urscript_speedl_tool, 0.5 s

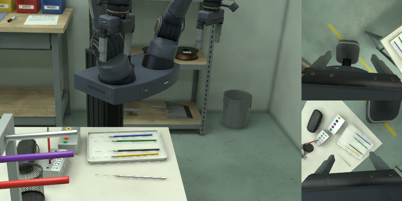R -92 363 1172, -5 100 1, 62 2 78, 96. L 234 395 1476, 0 100 0, -65 0 -76, 110. Camera 680, 2 40 92, 100 -4 0

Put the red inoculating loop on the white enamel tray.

speedl(in_tool([-0.020, -0.077, 0.109, 0.25, 0.49, -0.35]), a=5) # right
rq_move(172) # right
speedl(in_tool([0.000, 0.000, 0.000, 0.00, 0.00, 0.00]), a=5) # left
rq_move(0) # left
